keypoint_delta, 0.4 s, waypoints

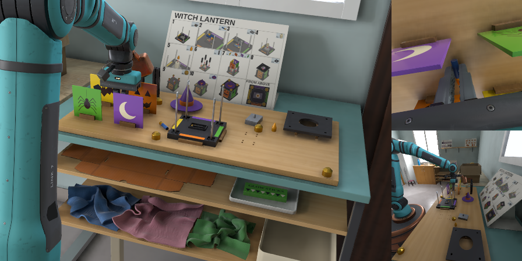R -189 563 1263, 0 100 0, -97 0 23, 9. Camera 607, 3 44 90, 100 -7 0

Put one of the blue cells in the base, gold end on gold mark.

R566436475492499491512500510
